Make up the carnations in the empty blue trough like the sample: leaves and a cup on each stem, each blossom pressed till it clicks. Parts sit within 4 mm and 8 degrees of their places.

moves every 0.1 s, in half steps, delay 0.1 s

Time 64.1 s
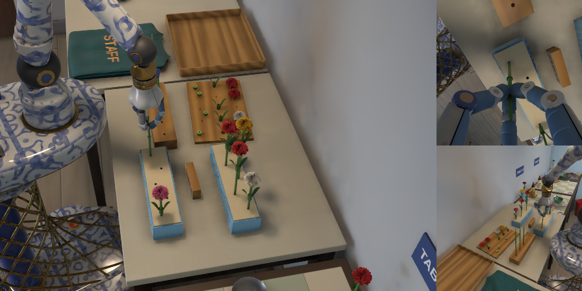C546 R467758522501600500574499432001t500492646i508504646m493504646e409639538

R500510502
hold
hold
hold
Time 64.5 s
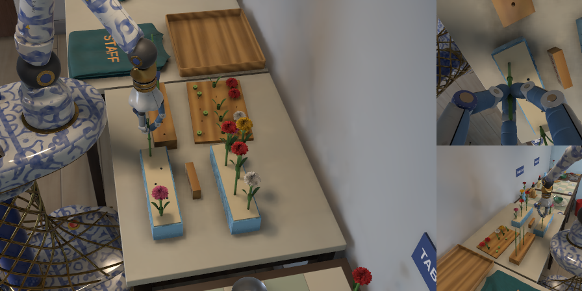C546 R467760522501600500574499432001t500492646i508504646m493504646e411640539

R500508500t500509495i486493491m514495492
R500518500t500506497i489495494m510497495
R500524500t500504497i492496495m508498496
R500526498t500503498i494497496m506498497
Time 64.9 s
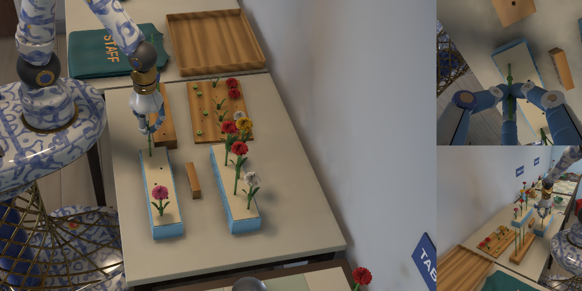C546 R467764522501600500574499432002t500492646i508505646m493504647e415641540

R500524498t500502499i495498498m505499498
R500520500t500502499i496498498m503499498
R500512500t500501500
R500506500i497499499m502500499
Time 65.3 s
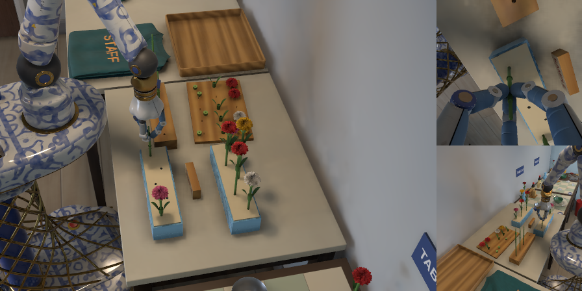C546 R467768521501600500574499432003t500491646i509505647m492505647e419642542

Rt500501500i499500500m501500500
Rt500500499i501500500m500500501
Rt500499500i501501500m499501500
Rt500498500i502501500m499501500
Rt500497500i502501500m498501499
Rt500495500i504502500m497502500
Ri502501500m496502500
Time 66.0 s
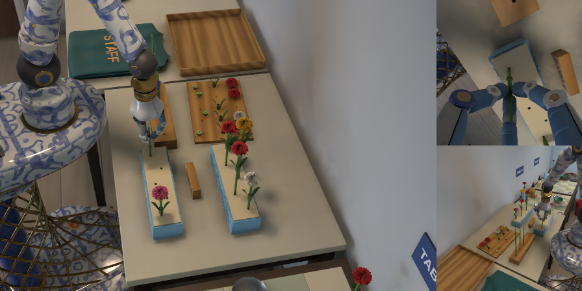C546 R467768521501600500574499432007t500489646i511506647m491506647e419642542

hold
hold
hold
hold
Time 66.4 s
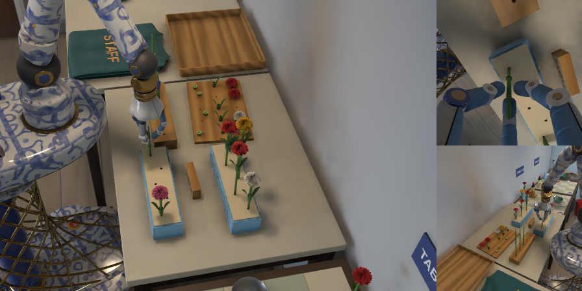C546 R467768521501600500574499432014t500485646i513507647m487508647e419642542

hold
R500480500
R500458500
R498444500
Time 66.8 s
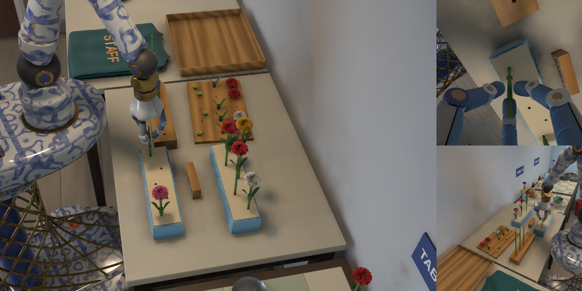C546 R467767521501600500574499432014t500485646i513507647m487508647e418642542

R502442500t500497501i503502500m498501500
R510450506500496502500t500493501i506503500m495503500
R522464514500490502500t500494500
R542484528500484500500
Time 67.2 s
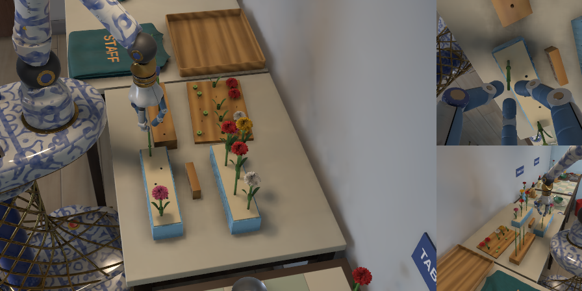C546 R468754522501600500575499434021t500481647i516509647m484509647e407639537

R562500544500478500500
R576514558500472500500
R580524566500466500500
R578530570500464500500
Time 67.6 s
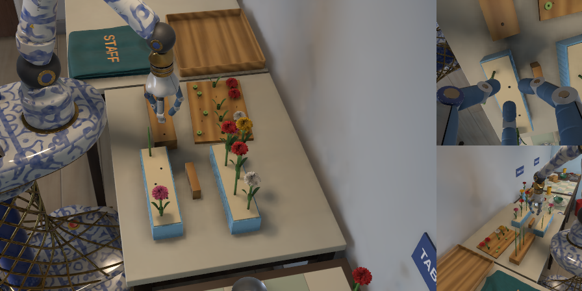C546 R479754531500600500584500446026t500479646i519510647m482511647e416641544

R574534570502462498500
R570538572502462498500
R566538574500462498500
R562542576500462498500
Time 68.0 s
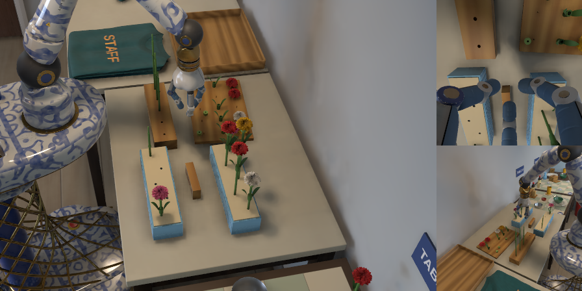C546 R497762548499600500597501474027t500479646i519510647m482511647e435651556

R560546578502462498500
R558552580502464498500
R552556578502466498500
R540558566500472498500
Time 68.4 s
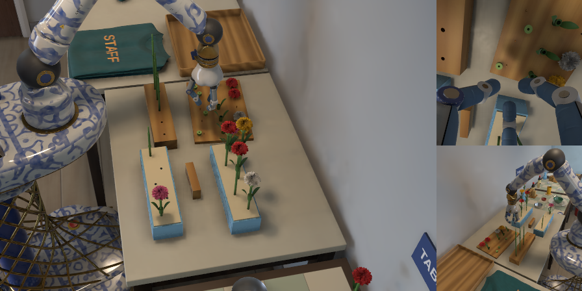C546 R509773565499600500600501501027t500479646i519510647m482511647e447662564

R528556550500480498500
R516548528
R506540510
R500522500
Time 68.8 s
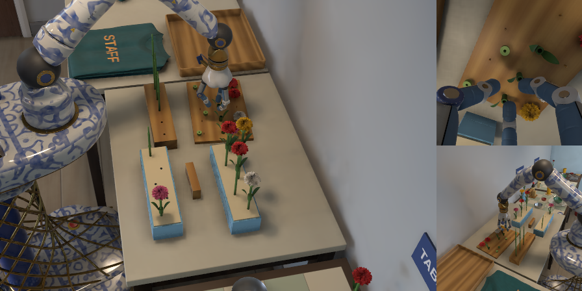C546 R514783574499600499599501513027t500479646i519510647m482511647e452669568

hold
hold
hold
R502512500
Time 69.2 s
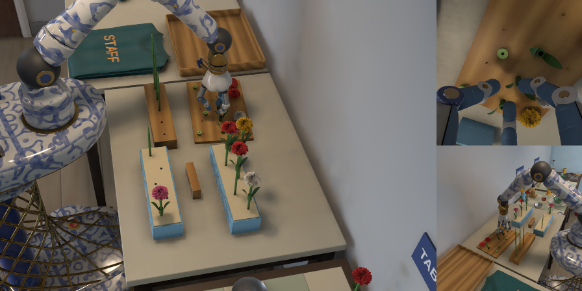C546 R514786574500600500599500513027t500479646i519510647m482511647e453670568

R502526500502498502500
R506534500
R512536500t500502500i497499500m503498500
R514534502i497499499m503498499e516528512
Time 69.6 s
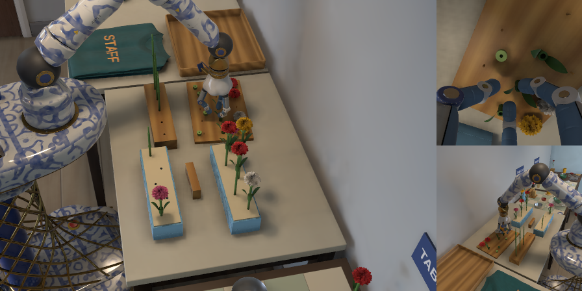C546 R515791574499600500599501514027t500479646i519510647m482511647e456673568

R516528502500500498500t500504499i494497498m506496498e514526510
R512520502t500503500i498499500m502499500
R508512500t500502499i497498498m504498498
R506506500t500500501i500500501m500500501
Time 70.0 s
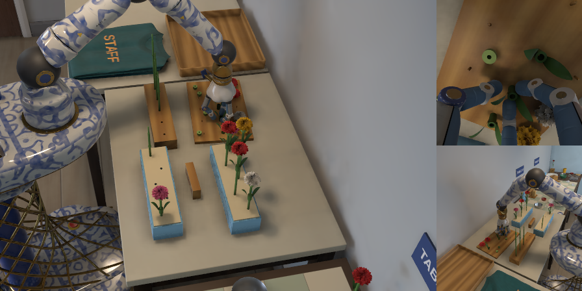C546 R518797575500600500599500514018t500483646i515509646m486508646e459679569

Rt500504501i497498501m503498501
R500502500t500503501i498499501
Rt500505500i496498500m504498500
Rt500506500i495497500m505497500
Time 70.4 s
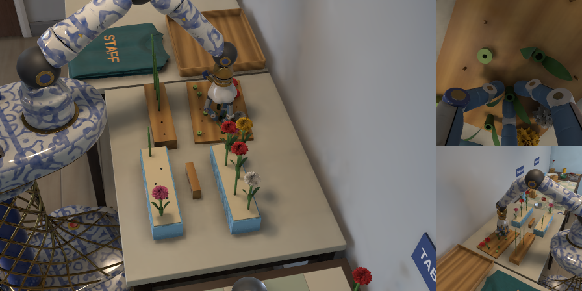C546 R519798575500600500599500514013t500485647i513508647m488507647e460679569

Rm505497500
Rt500502498i497498498m504498497
Rt500503497i495497496m506496495
R500498498
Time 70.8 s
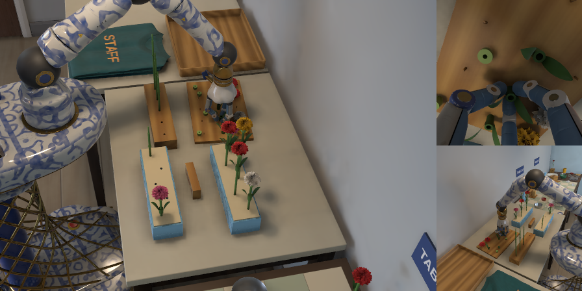C546 R519798575500600500599500514009t500487647i511507647m490506648e460679569

R500480498i495498497m505497497
R494462494m505498498
R480446480
R464438464500498500500
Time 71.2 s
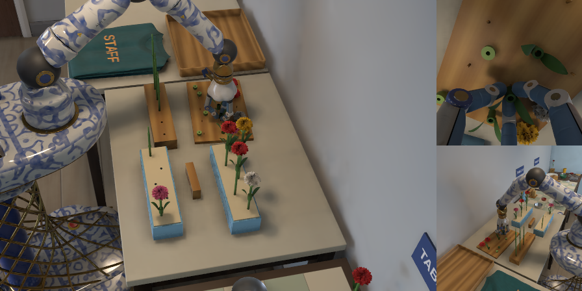C546 R518794574500600500599500514009t500488646i511506646m490506646e458676569

R450432450
R440432440500498502500
R434434434500496502500
R432438432
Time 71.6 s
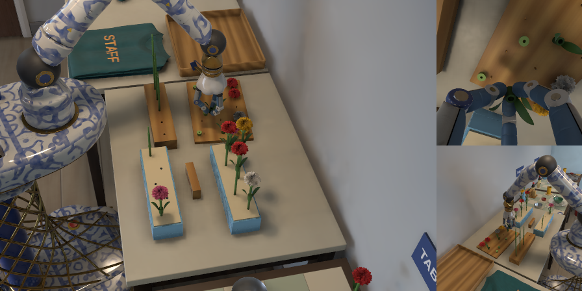C546 R507778563500600501599499515009t500488646i511506646m490506647e445658559

R432440432498496502500
R432442432
R430444430498496502500
R430446428
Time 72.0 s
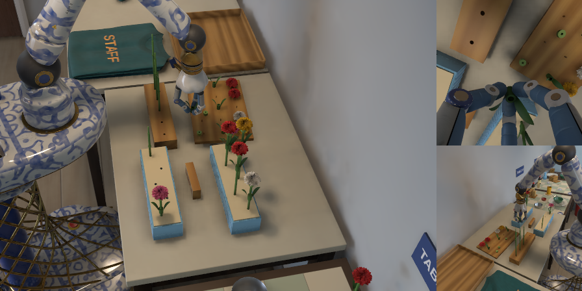C546 R494767550501600500598499518009t500488646i511506646m490506647e434649552

R430448430500496502500
R430450430
R432452430
R436458434498498502500
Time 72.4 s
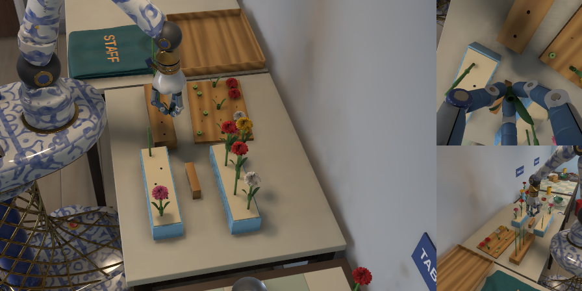C546 R478754533501600501598499520009t500488646i511506646m490506647e412640539

R448472446
R462488460
R478508478
R492522492
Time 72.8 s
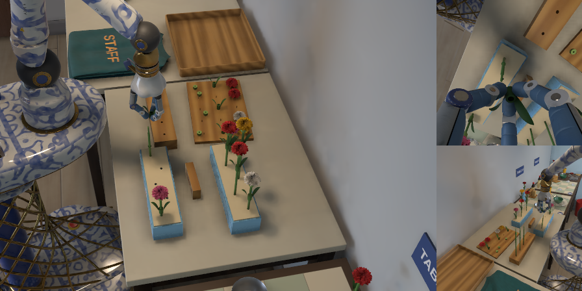C546 R468749523501600500598499521009t500488646i511506646m490506647e403639534

R500518498
R502506500500500502500
hold
hold
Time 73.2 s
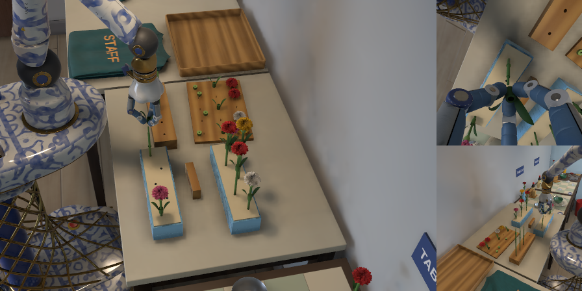C546 R467753522500600500598500521009t500488646i511506646m490506647e405639535

hold
R500502498
R500504498
R500508498500498500500
R498508498
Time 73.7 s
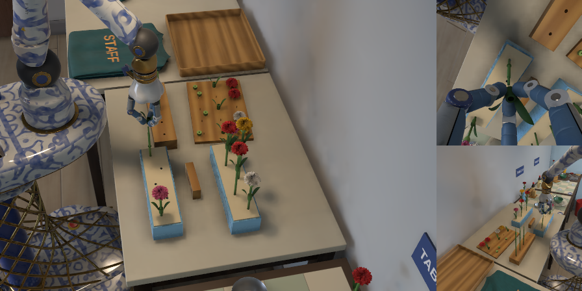C546 R467753522499600500598500522009t500488646i511506646m490506647e406639535

R498508498
R500508500
R500508500
R500508500
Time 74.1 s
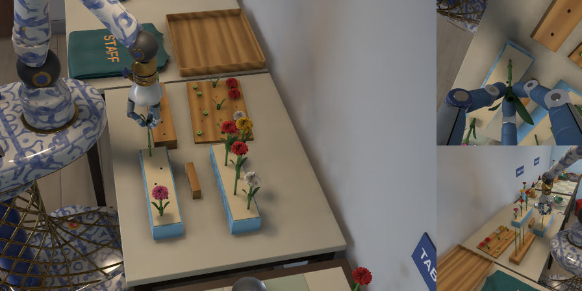C546 R467755521499600500598501522009t500488646i511506646m490506647e407639536

R498508500t500502499m506498497
R500506500
R500506500
R502510500
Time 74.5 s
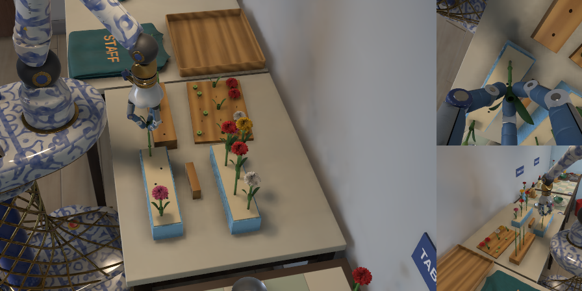C546 R467757521499600500598501522009t500487646i511506646m490506647e409639536

R502512500
R502510500
R502510500
R502510500
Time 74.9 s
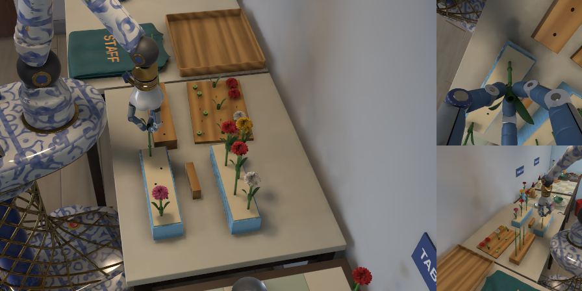C546 R467759521499600500598501522009t500487646i511506646m490506646e411640537

R502512500
R500512500
R500510500
R500510500
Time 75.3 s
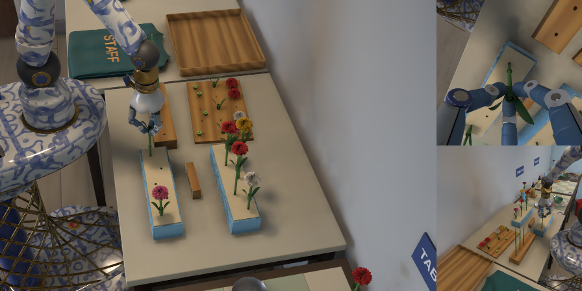C546 R467761521499600500598501522009t500487646i511506646m490506646e413640538

R498512500500500496500
R498512500500500492500
R498510500
R498510500500500496500
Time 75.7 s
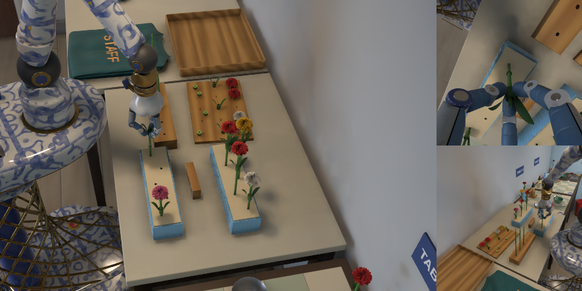C546 R467764521502600500597498522009t500487646i511506646m490506646e414640538

hold
R500502500500500498500
hold
hold
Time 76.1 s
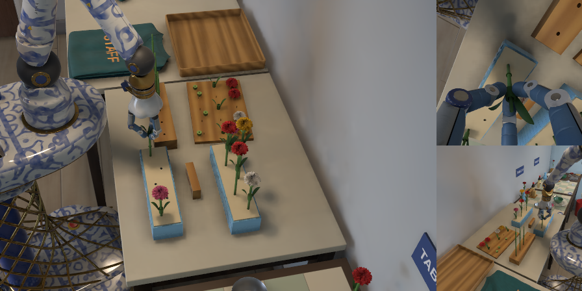C546 R467765521504600500597496522009t500487646i511506646m490506646e414641538

R500512500
R498526500500500498500
R498534500
R498536500
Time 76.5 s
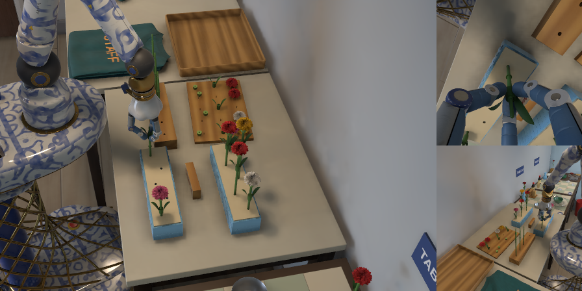C546 R467768521505600500597495522009t500487646i511506646m490506646e417641538

R498532498
R500526500i496499498m504498498
R500514500t500501500i498500500m501499500
R500506500t500499500i501500500m499500500
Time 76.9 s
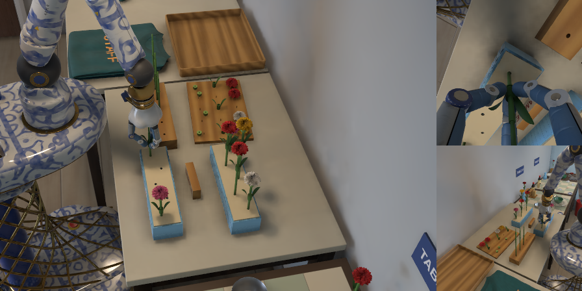C546 R467776521505600500597495522009t500487646i511507646m490506647e424644539

Rt500498500i501501500m499501500
Rt500498500i502501500m498501500
Rt500497500i502501500m498502500
Rt500494500i505503500m494504500
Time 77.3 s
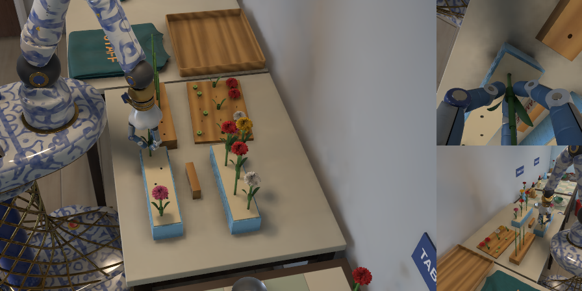C546 R467776521505600500597495522013t500486646i513507646m488507647e425644539

Rt500494500i505503500m493504500
hold
hold
Rt500499500
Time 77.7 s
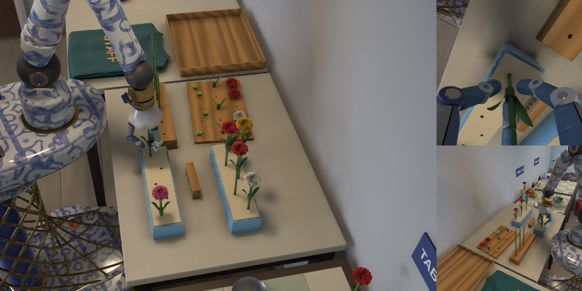C546 R467776521505600500597495522025t500479646i517510646m482510647e425644539

R498498500
R490484498
R482468496500500502500
R480458496
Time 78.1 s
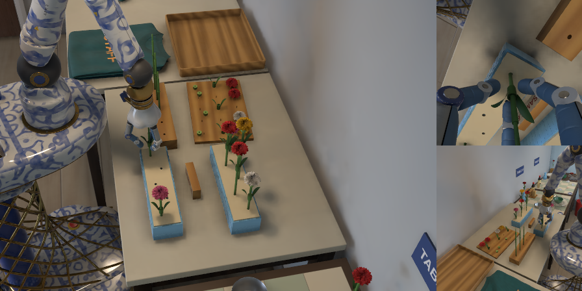C546 R465773521505600500597495522027t500479646i518510647m481511647e420642538

R484452496500500504500
R492446498
R498442500t500502500i498499500m502499500
R504442504500498502500t500503499i496498498m504498498
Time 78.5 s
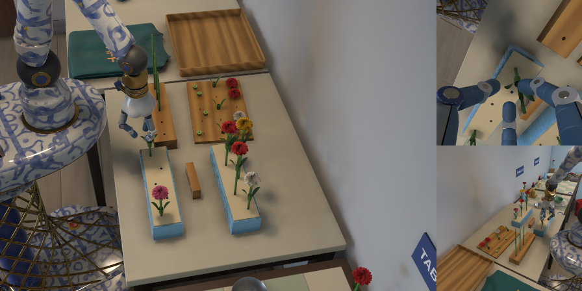C546 R463761521503600500597497522026t500479646i518510647m481511647e406639535

R514446512t500502500i499499500m502499500
R532462528500498502500t500502500i497498499m503498499
R548480544t500503499i497498499m504498499
R564504558500498502500t500500501i501500501m500500501
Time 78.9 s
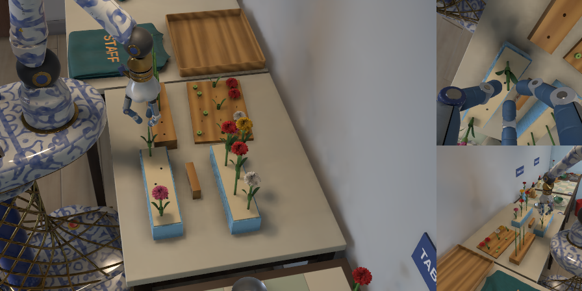C546 R467753525503600500597497524020t500482646i515509646m484509646e402639534

R572522566500496502500i502501501m499501501
R576538570500496500500t500498501
R574548568500496500500
R568556564500494500500e586536556
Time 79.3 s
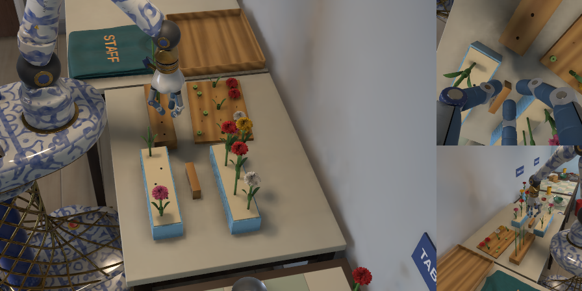C546 R484760541500600499596500526022t500481647i516509646m484509647e422643545

R566562560e582544554
R562570556502496498500
R556576550502496500500
R546576540
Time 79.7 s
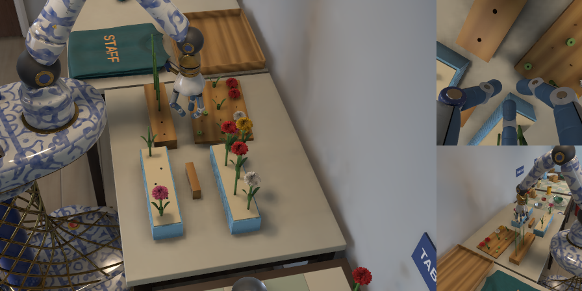C546 R496772552500600499596501529022t500481647i516509646m484510647e436651554

R532572528500498498500
R518558514
R506544504
R500524500
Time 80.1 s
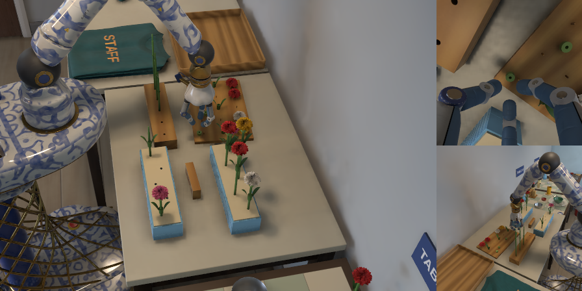C546 R502786557499600499595501530022t500481647i516509646m484510647e448661559

hold
hold
hold
R502514498502500500500
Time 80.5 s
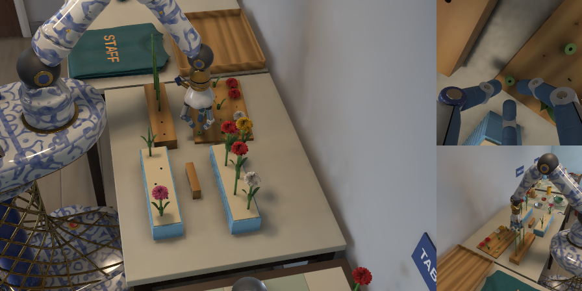C546 R501788557500600500595500530022t500481647i516509646m484510647e450662560

R502528496
R502534496
R500534500
R498528500
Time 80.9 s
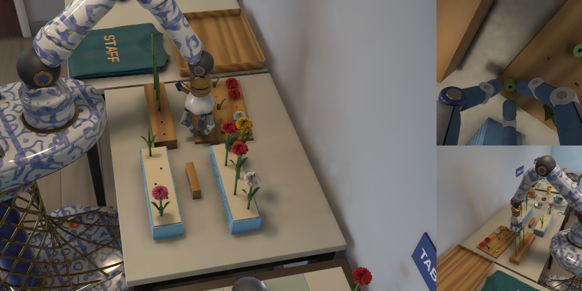C546 R502795557500600500595500530022t500481647i516509646m484510647e454666559

R500518500t500503500i498499500m503498500
R500510500t500505500i496498500m505497500
Rt500505500
Rt500505500i496498500m505497500
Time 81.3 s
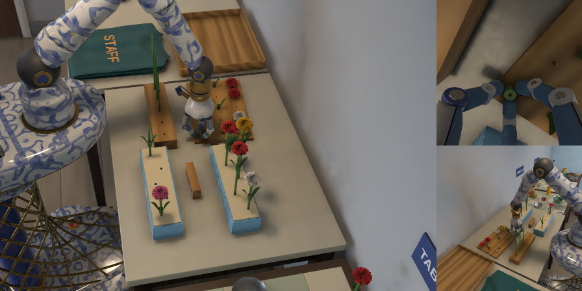C546 R502798557500600500595500530015t500485647i514508647m488507647e455668559

Rt500505500i496498500m505497500
Rt500502499i497499499m503498498
Rt500504497i494497496m506496496
R500498500
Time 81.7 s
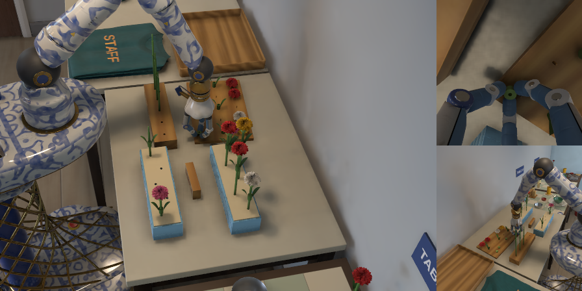C546 R502798557500600500595500530012t500486647i513507647m489506647e455668559

R498484500i495497497m505497497
R496466496m505498498
R486446486
R474434474
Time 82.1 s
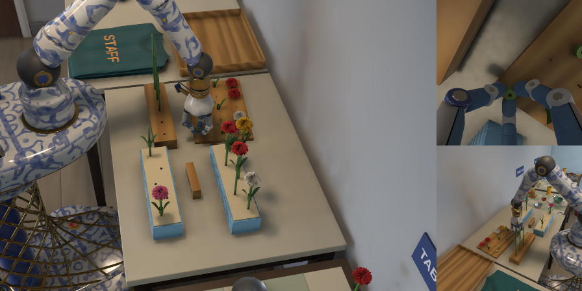C546 R501793556500600500595500530011t500487646i513507646m489506647e453665559

R462428462
R454426454
R450426450
R448428446
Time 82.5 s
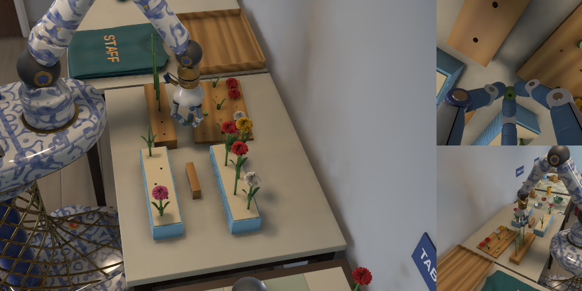C546 R491775546501600501595499530011t500487646i513507646m489506647e437651551

R446430444
R444432444
R442434442
R444436442
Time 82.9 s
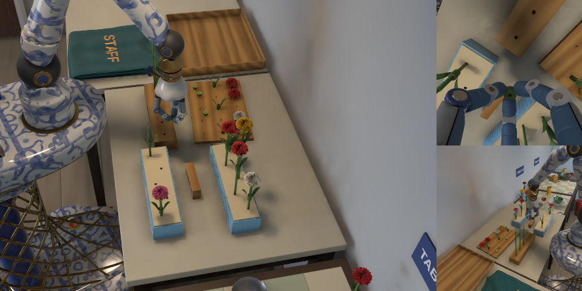C546 R481762536501600501595499530011t500487646i513507646m489506647e424644544

R446442444t500503499m506498497
R450452450
R462468458
R472486470
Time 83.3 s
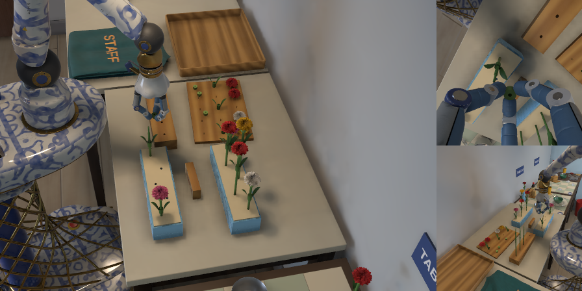C546 R469750524501600501595499530011t500486646i513507646m489506647e404639535

R484506482
R496520494
R500518500
hold
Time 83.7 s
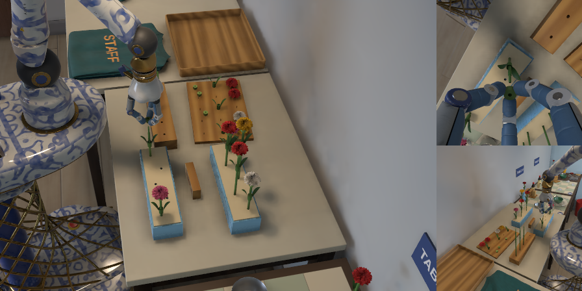C546 R467752521500600500595500530011t500486646i513507646m490506647e405639535

R500500500
hold
hold
hold
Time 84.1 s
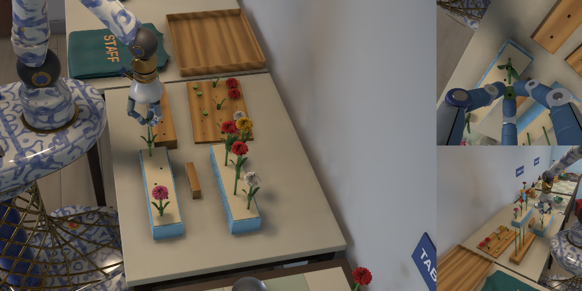C546 R467753521500600500595500530011t500486646i513507646m490506647e405639535

hold
R498504500
R498508500
R498510502
R498510502
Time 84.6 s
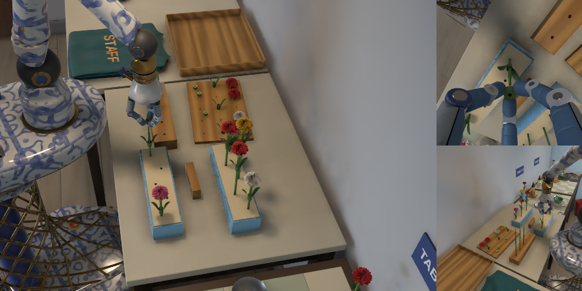C546 R467753521500600500595500530011t500486646i513507646m490506647e405639535

R500510500
R502508498
R502506498
R502506498
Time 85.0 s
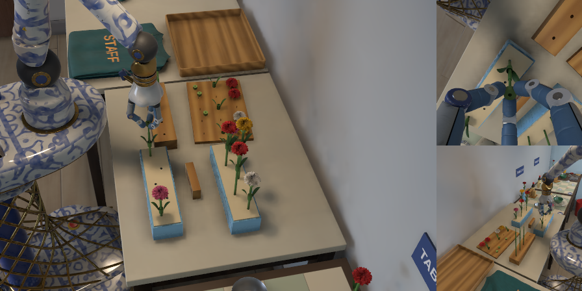C546 R467756521500600500595500530011t500486646i513507646m490506647e407639536

R502508498
R500510500
R498512500
R498512500
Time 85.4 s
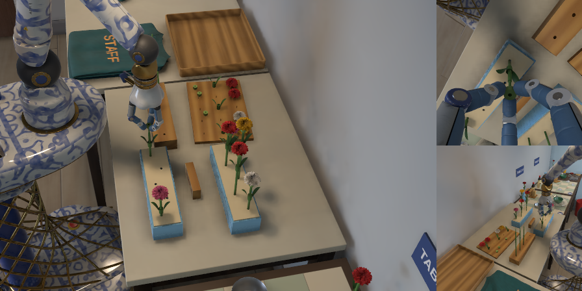C546 R467757521500600500595500530011t500486646i513507646m490506647e409639536

R500510500
R502510500
R500510500
R500512500
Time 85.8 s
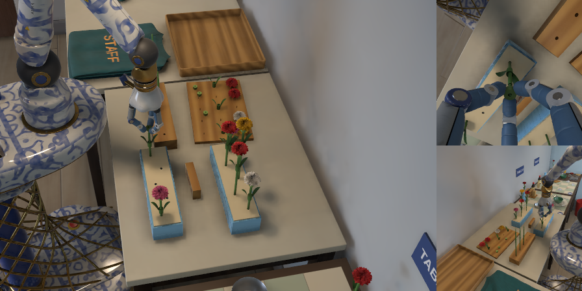C546 R467760521500600500595500530011t500486646i513507646m490506647e411640537

R500510500
hold
hold
R500502500t500503499i496497498m504499498
